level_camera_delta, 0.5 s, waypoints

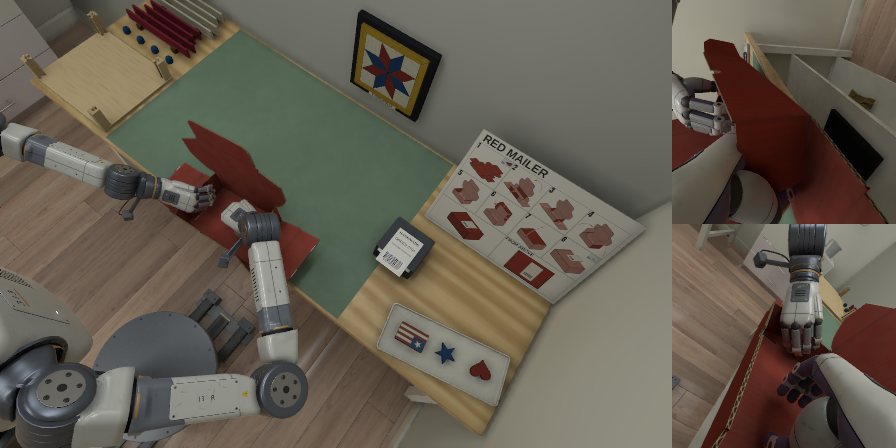R -201 973 391, 5 99 9, -75 -2 66, 42, tips 15 18 124, 21 75 125, 4 75 125, -13 76 121, -28 78 109. L -323 1018 513, 46 68 57, -79 2 62, 0, tips 18 -44 121, 20 -57 125, 4 -57 124, -12 -55 122, -27 -57 109. Base. Camera 1837, 5 92 39, 100 -5 0

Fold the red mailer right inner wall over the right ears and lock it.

R500555502500500500501t500500500i500500500m500500500r500500500l500500500 L506507498503497500500t501478489i500515493m500506497r500504498l499500501
